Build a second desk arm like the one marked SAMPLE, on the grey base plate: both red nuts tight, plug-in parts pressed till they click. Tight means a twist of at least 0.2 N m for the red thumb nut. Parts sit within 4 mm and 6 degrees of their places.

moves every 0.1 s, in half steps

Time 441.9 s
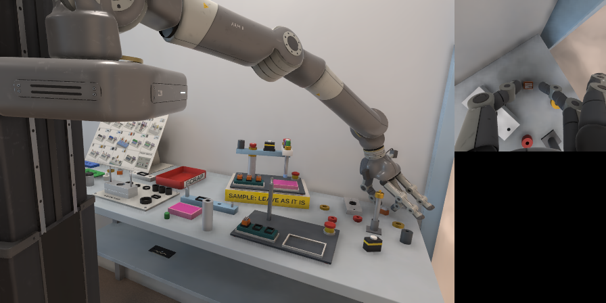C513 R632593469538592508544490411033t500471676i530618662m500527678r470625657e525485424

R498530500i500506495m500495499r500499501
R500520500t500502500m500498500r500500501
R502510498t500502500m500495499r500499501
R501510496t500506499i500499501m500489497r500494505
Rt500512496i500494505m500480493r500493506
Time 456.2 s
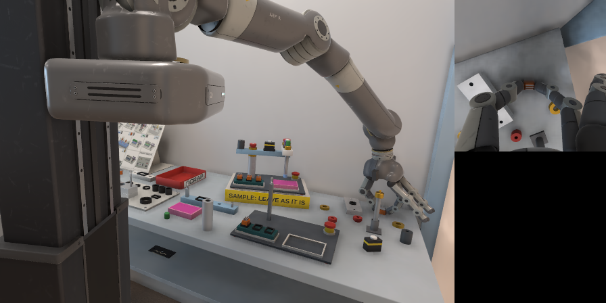C513 R631596469521597507565491424018t500476675i530620661m500517676r470622659e542475428

Rt500520492i500493506m500474488r500492506
R501506494498500498500t500518493i500492506r500492506
R501498496t500519493i500492506m500476489r500492506
R501484496t500518494i500493505r500492505
R500456498t500516495i500493504m500479491r500492505
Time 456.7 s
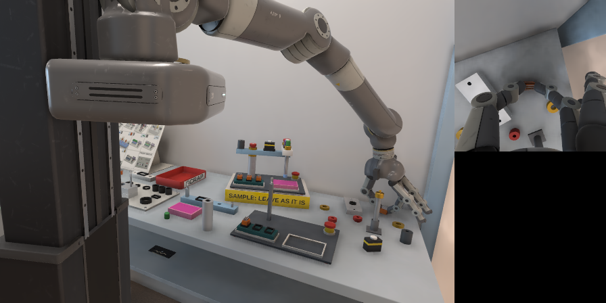C513 R631594468522597506565490424015t500479674i530610669m500517676r470610668e541473428

R498438500t500509498i500495503m500486495r500492505
R498456500t500506498i500496503m500489496r500492505
Rt500505498i500494503m500490496r500492504
Ri500496502r500492504
Rt500506498i500499500r500493504
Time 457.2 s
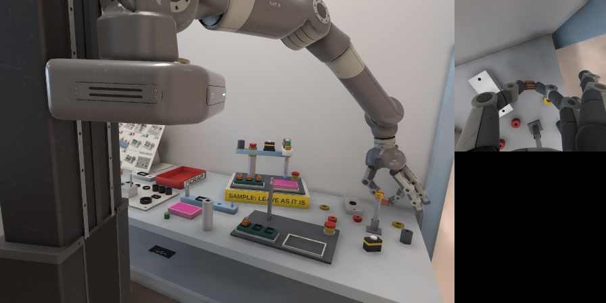C513 R631586468522597506565490424016t500478675i530601674m500518676r470598674e540466429

R500502500t500508498i500498501m500489496r500495503
R500520498500502500500i500497501
R499536496500504500500
R500536498i500497501
R500524500t500507498i500496502m500488496
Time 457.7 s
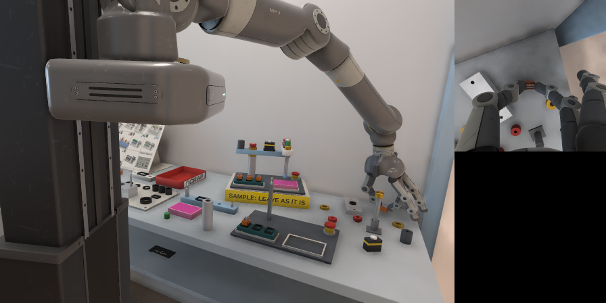C513 R631593468522597506563490423016t500478675i530598675m500518677r470595676e541471429

R500512500
hold
hold
R498500500
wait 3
R500504498
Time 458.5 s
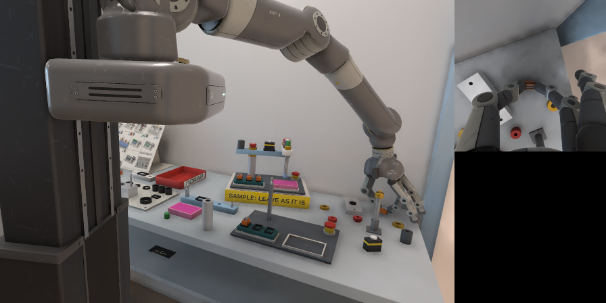C513 R631594468522597506563490423016t500478675i530595676m500518677r470595676e541473429

R500508498t500508498m500487495
R500512500
R500512500
hold
R500500500t500511496m500483493
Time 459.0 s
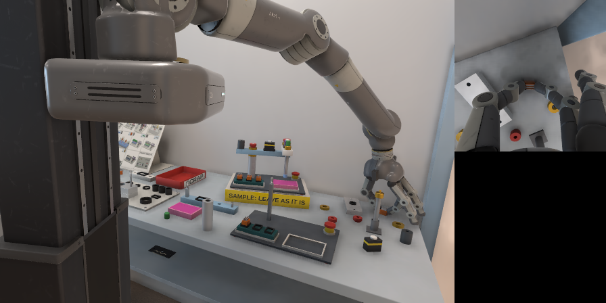C513 R631596468522597506563490423016t500478675i530595676m500518677r470595676e541474428

hold
Rt500512496
hold
hold
hold
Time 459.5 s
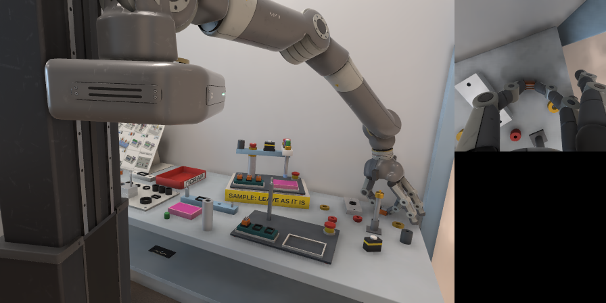C513 R631596468522597506563490423015t500479675i530595676m500517677r470595676e541474429

R500500498t500506498m500490497
R500498498t500501500m500499500
Rt500499500m500501500
R500498500t500497500m500502500
Rt500496500m500503500
R500496500t500493500i500507497m500507500r500507497
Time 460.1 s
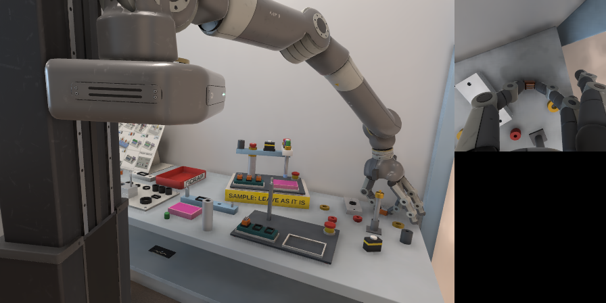C513 R631595468522597506563490423021t500476676i530595676m500520677r470595676e541474429

R500490498i500517491m500507500r500517491
R500480500t500495500i500521487r500519489
R500468500i500518487m500503501r500516489
R500458500i500514489m500502501r500513490
R498460498r500511491
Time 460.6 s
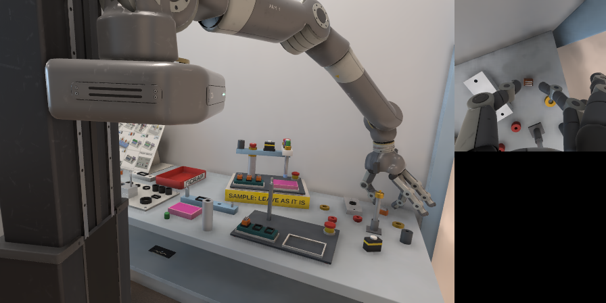C513 R631590468522597506563490423034t500470676i530617663m500527678r470615665e540467429

R500468500i500506495
R502482500
hold
Rr500501499
hold
hold
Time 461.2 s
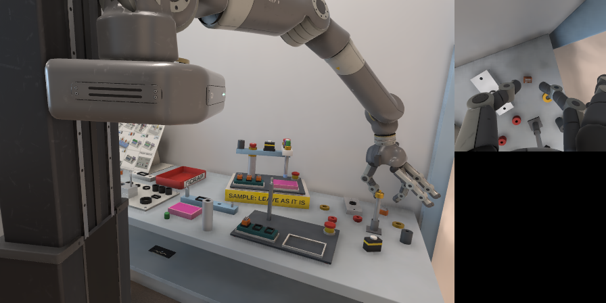C513 R631584468522597506563490423035t500469676i530625657m500528678r470624657e540464429

R497468494500502500500
R490438488500504500500
R476420466500510500500
R459422438500516500500
R447434420500518500500
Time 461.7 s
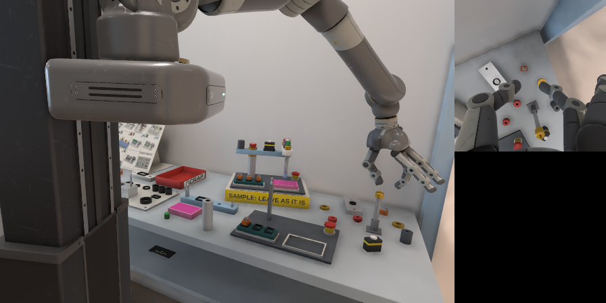C513 R626569460523597505557490419035t500469676i530625657m500528678r470624657e535443429

R439452405498518502500
R438468399498518502500
R438476399498518502500
R435482398498516502500
R435486396498516502500
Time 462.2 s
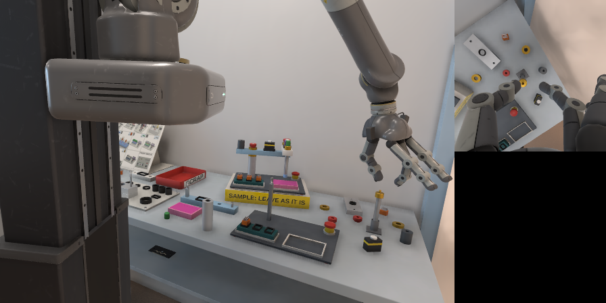C513 R608559433524597501543491410035t500469676i530625657m500528678r470624657e527419420

R437488395498518500500
R437490397498518500500
R439494395498518502500
R441496395498518502500
R443496394500518502500
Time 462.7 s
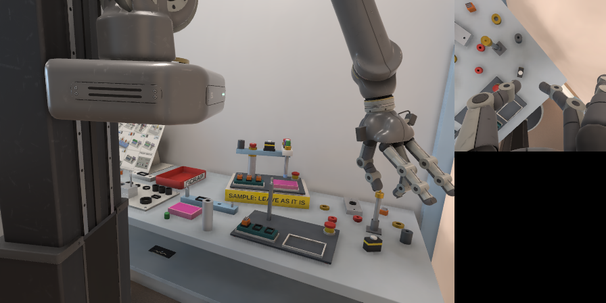C513 R593557407524597497529490405035t500469676i530625657m500528678r470624657e524405407

R444498392500518502500
R448500389498518502500
R452502391498520500500
R456504390500520500500
R461504385500522502500
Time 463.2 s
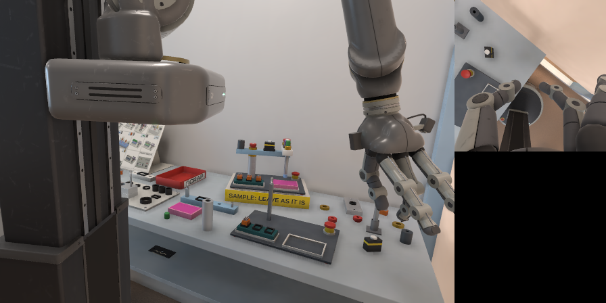C513 R577557373523597493509490401035t500469676i530625657m500528678r470624657e526398385

R467508384500522502500
R474512385500522500500
R479516382498522500500
R485522383498522500500
R490536388500524500500
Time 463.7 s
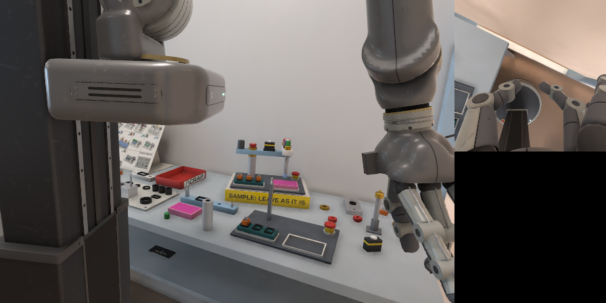C513 R571560343520597488490490401035t500469676i530625657m500528678r470624657e530399360

R492550400500524500500
R496556434500516500500
R497552470500508500500
R498532490
hold
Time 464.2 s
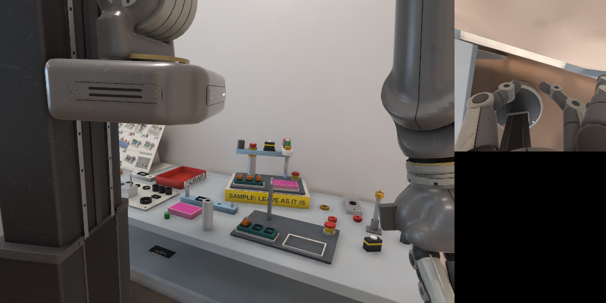C513 R569574324518597486475491404035t500469676i530625657m500528678r470624657e537410343

hold
hold
hold
hold
B500500502
B500500507
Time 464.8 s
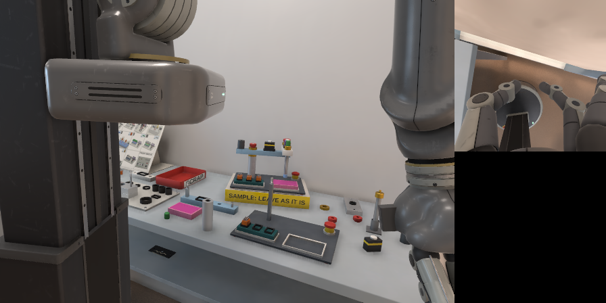C513 R569574324518597486475490404035t500469676i530625657m500528678r470624657e537410343

B500500514
B500500521
R500500502 B500500528
B500500535
B500500541
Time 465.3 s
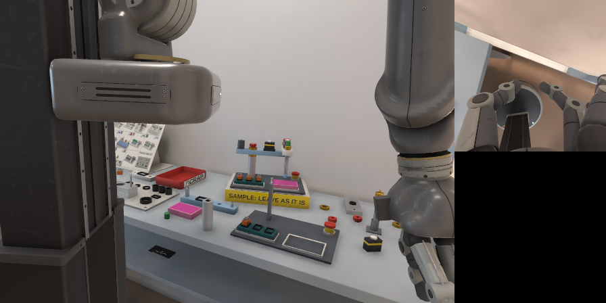C513 R572574334519597487483491402035t500469676i530625657m500528678r470624657e539410351

B500500547
B500500552
R500500502 B500500558
B500500563
B500500567
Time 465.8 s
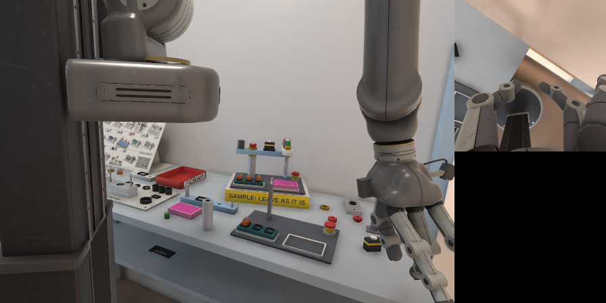C513 R577574359521597491503491400035t500469676i530625657m500528678r470624657e541410371

B500500571
B500500574
B500500577
B500500578
B500500581
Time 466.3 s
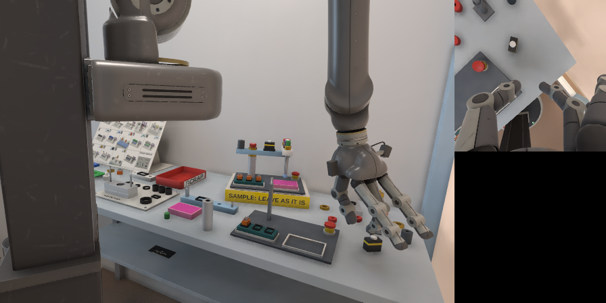C513 R574574399523597498534490406035t500469676i530625657m500528678r470624657e536410396

B500500582
B500500581
B500500581
B500500581
B500500578
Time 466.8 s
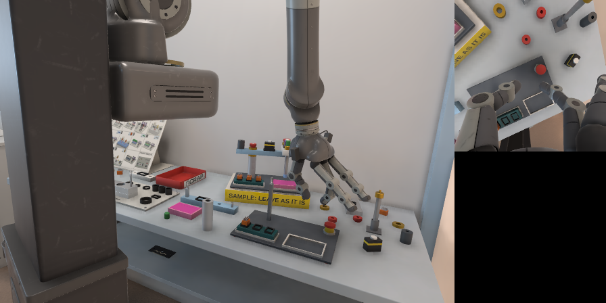C513 R558574436522597506561490422035t500469676i530625657m500528678r470624657e523410422

B500500576
B500500573
B500500570
B500500565
B500500561
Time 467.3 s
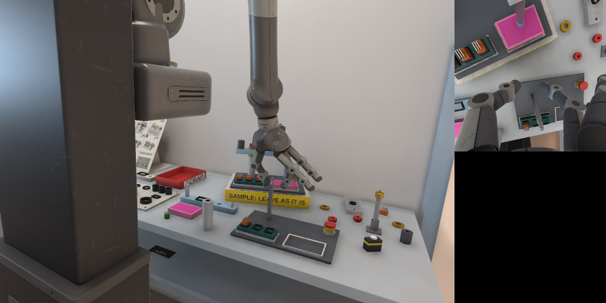C513 R535574462520597511581490442035t500469676i530625657m500528678r470624657e506410440

B500500556
B500500551
B500500545
B500500538
B500500531
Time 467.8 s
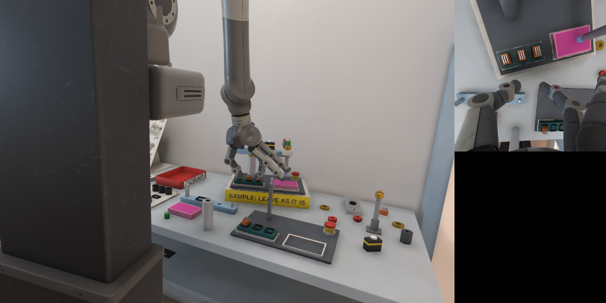C513 R517574476518597515590490457035t500469676i530625657m500528678r470624657e491410449

R502500500 B500500525
B500500519
B500500511
R502500498 B500500504
hold
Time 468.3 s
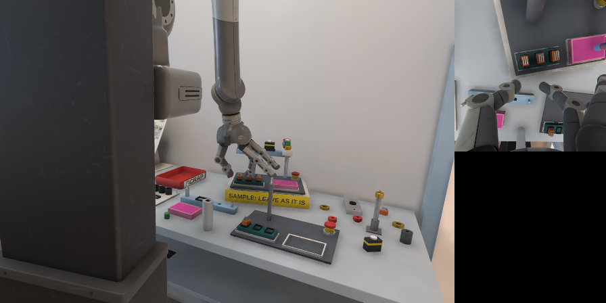C513 R509574480516597516593490464035t500469676i530625657m500528678r470624657e487410451

hold
hold
R516482489500504500500t500501500m500499500
R540464475500510500500
R570464459500514500500
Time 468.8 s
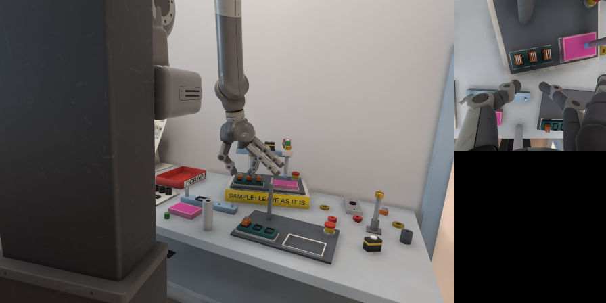C513 R514570477517597516591490460034t500470676i530625657m500528678r470624657e487407447

R593476451500516500500
R606484455500518500500
R611488462500516500500
R615490472500514500500
R616494480498514500500
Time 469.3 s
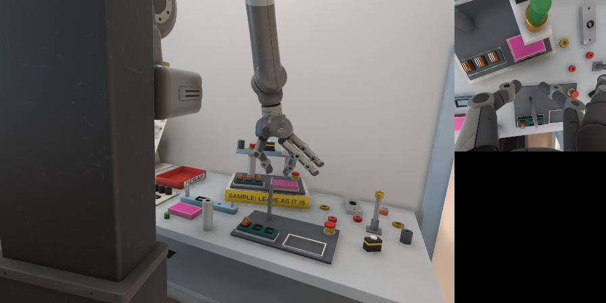C513 R540565467519597513585490448034t500470676i530625657m500527678r470624657e501406436

R618496487500514500500
R617498496500514500500
R619500495500512500500
R618502500500512498500
R618504503500512498500
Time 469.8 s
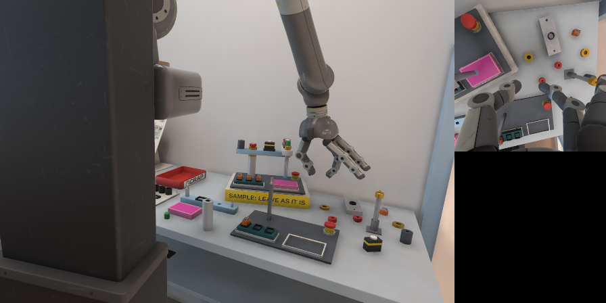C513 R576565464520598510577491436034t500470676i530625657m500527678r470624657e512415437

R619504505500510498500
R619508505502510498500
R617512506502510498500
R617518506500512498500
R612524511500512498500
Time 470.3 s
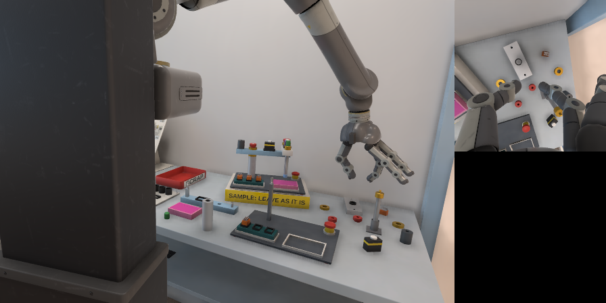C513 R610568466521598507569491429034t500470676i530625657m500527678r470624657e525435439

R597538509502510498500
R584548505502510498500
R563554503502508498500
R538558506502504498500
R519550503
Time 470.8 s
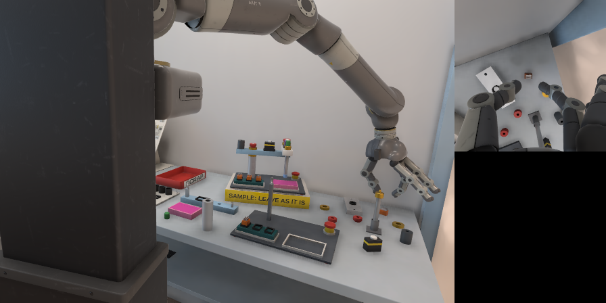C513 R630581468521598505564491423034t500470676i530625657m500527678r470624657e535463437

R506530501
R502514500
R502506500502502498500
R500502500
hold
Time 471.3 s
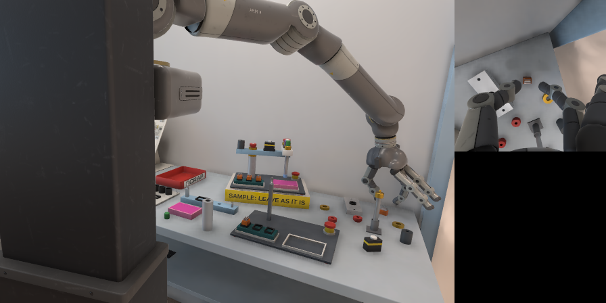C513 R631586468522597506563491423034t500470676i530625657m500527678r470624657e536468437

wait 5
R498500500
hold
hold
hold
R498518500500498500500
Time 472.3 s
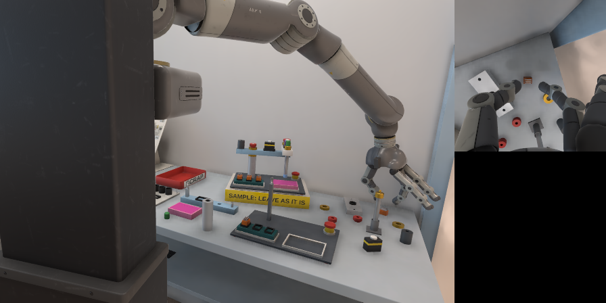C513 R631586468522597506563490423034t500470676i530625657m500527678r470624657e536467437

R498536502
R498544502
R500538502t500503500m500497500
R502528498t500503499i500499501m500494498r500499501
R502518498t500503500i500500499m500498500r500501500
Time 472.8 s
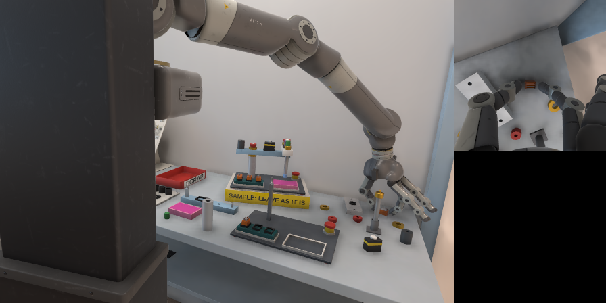C513 R631596468522597506563491423029t500472675i530624657m500525678r470624657e536476436

R500510498t500503499i500499501m500495498r500499501
Rt500507498i500493506m500490497r500493506
Rt500511497m500482494
Rt500517494i500492506m500476490r500492506
Rt500518494i500492506m500477490r500492506
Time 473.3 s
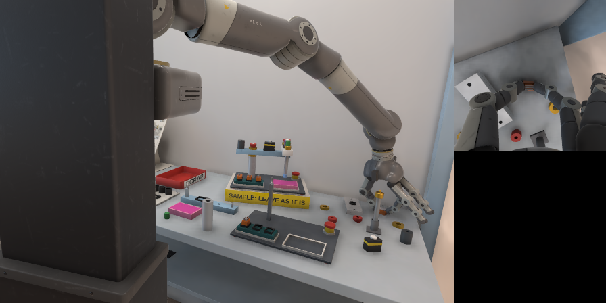C513 R631596468522597507563491423016t500476674i530617663m500516675r470618663e537477435

Rt500519494i500492506m500477490r500492506
R500500498i500492505r500492505
R500490498i500492505r500492505
R500470498i500492505m500475489r500492505
R500444500t500516494i500492505m500474488r500492505
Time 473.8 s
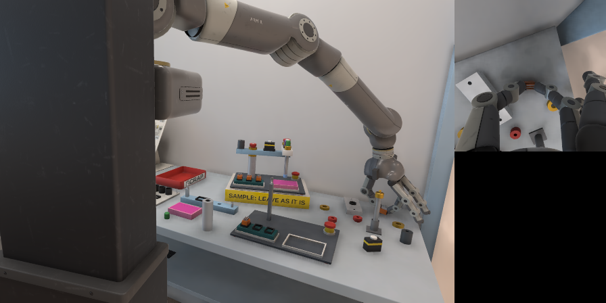C513 R631593468522597506563491423015t500479674i530606671m500517676r470606671e536474436

R498446502t500515494i500492504m500473487r500492505
R498474502
hold
Ri500496501r500499500
hold
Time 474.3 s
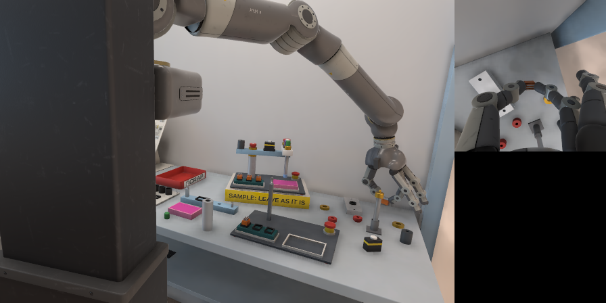C513 R631586468522597506563490423015t500479674i530597675m500517676r470598676e536467437

hold
Rr500498501
R500500498
hold
hold
hold
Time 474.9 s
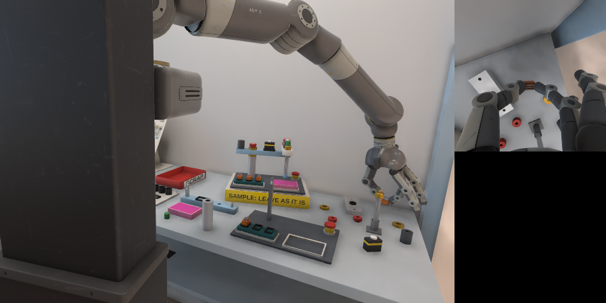C513 R631586468522597506563490423015t500479674i530594676m500517676r470596676e536467437

R500470498
R493438495
R474414490
R451412484498498500500e470382501
R431426478498496500500e463380496
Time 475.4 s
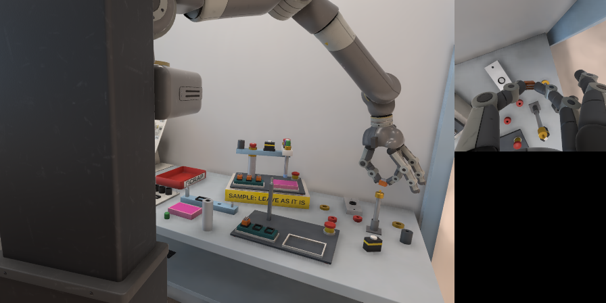C513 R623568465523597506564490424015t500479674i530594676m500517676r470596676e531447437

R416446470
R403466468500498502500
R394478466498496502500
R390488465498496502500
R389496467498496502500
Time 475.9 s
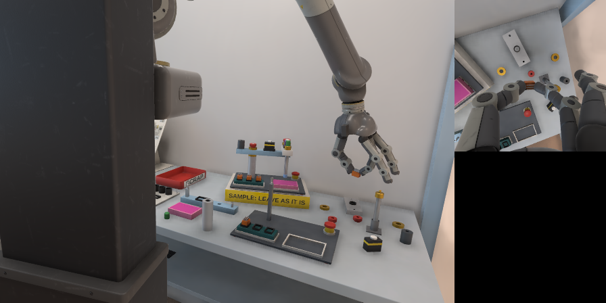C513 R598560457523597507566490426014t500479674i530594676m500517676r470596676e519420434

R391504468498496502500
R389510471498496502500
R393526480498494502500
R401542493500494502500
R435552499500494502500
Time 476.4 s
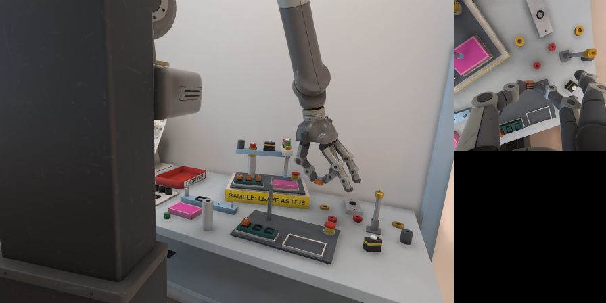C513 R566567451522597508570490430014t500479674i530594676m500517676r470596676e513410430

R470556503
R491538506
hold
hold
hold
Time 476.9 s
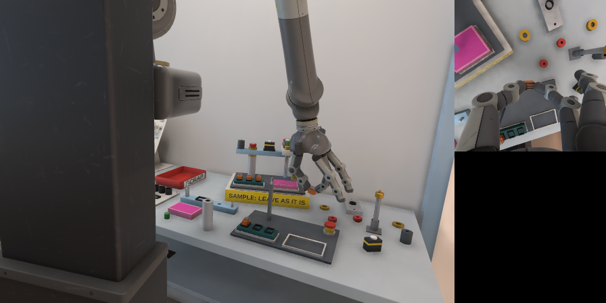C513 R564574451521597508571490430014t500479674i530594676m500517676r470596676e516414431

hold
B493500501
B481500501
R499498494 B474500500
B477500500
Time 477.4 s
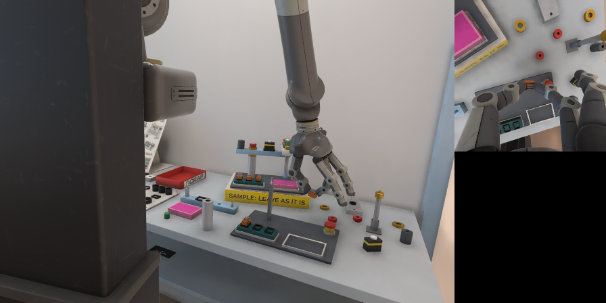C513 R562573443521597508571490430014t500479674i530594676m500517676r470596676e515414425

B488500500
hold
Rt500514495m500473486r500499500
hold
hold
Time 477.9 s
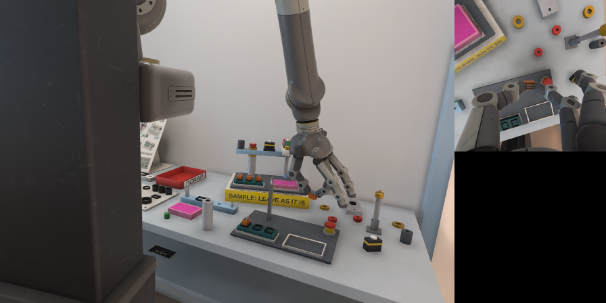C513 R562574441521597508571490431014t500479674i530594676m500516676r470594676e514414421

R496472499500506500500
R487444498500516500500
R468430489500534500500
R450432480500550500500e404450531
R439442476500556498500e398456530
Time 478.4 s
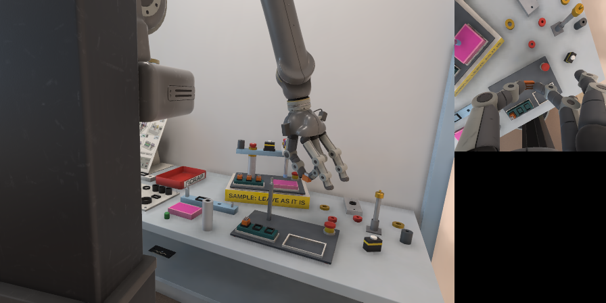C513 R555560439523597504552491415014t500479675i530594676m500516676r470595676e498403425

R432452471498558498500e396466531
R423458469498560500500e397472526
R417466466498564500500e400478522
R415482464498568500500e411490524
R418510464498568500500e431510536
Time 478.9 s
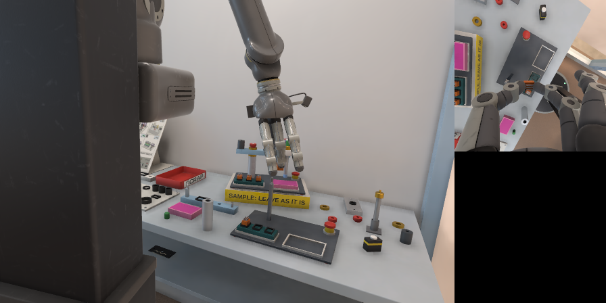C513 R531550429520597489488492401014t500478675i530594676m500516676r470595676e472395430

R430544470496562499500e465534553
R449580478496552499500e511556563
R469602487498538500500e553572560
R484610493500522502500e581578547
R491602495502510502500
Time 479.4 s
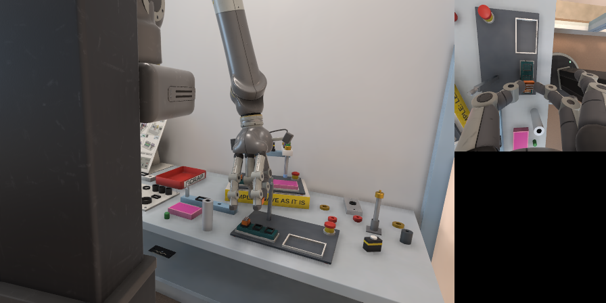C513 R521572424515597481452490413014t500478675i530594676m500516676r470595676e478412445

R496582499
R500558500502500500500
R500534500
R500516502
hold
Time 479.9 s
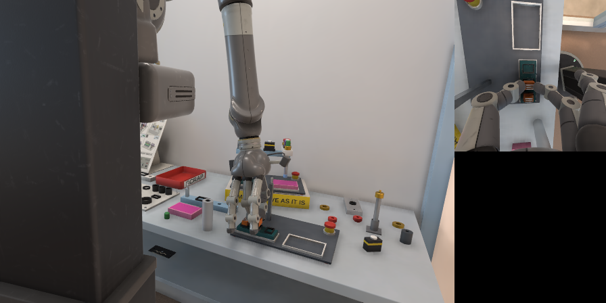C513 R521587424515597481451491413014t500478675i530594676m500516676r470595676e491423448

R500500500
hold
hold
hold
R500502500
R498506502
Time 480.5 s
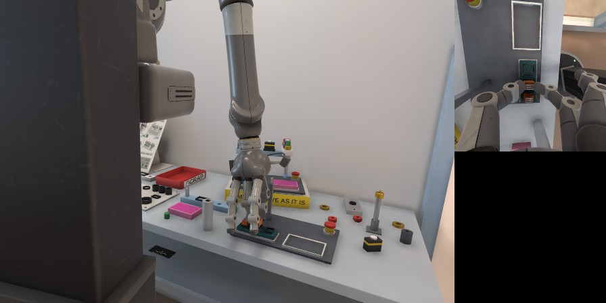C513 R521587424515597481451491413014t500478675i530594676m500516676r470595676e492423447

R499508504498502500500
R501510504
R500510502
R500508500
R498510500
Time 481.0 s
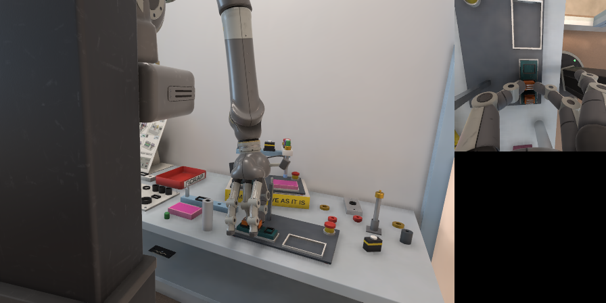C513 R521589424515597481450490414014t500479674i530594676m500516676r470595676e491425449

R498510500
Rm500475488
hold
hold
R498506500t500514495m500473487
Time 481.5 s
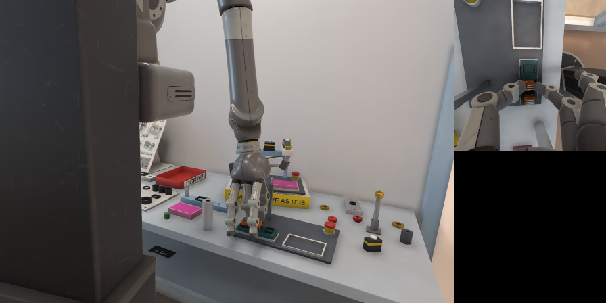C513 R521589424515597481450491414014t500480674i530594676m500517676r470595676e492425449

R498504500
R498504500
R498504502
hold
R496506501
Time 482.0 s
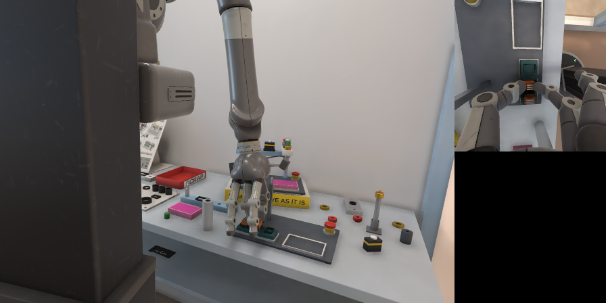C513 R521589424515597481450490414014t500480674i530594676m500517676r470595676e491425449

R498506498
hold
R500506500
hold
R500506502
R498508500
hold
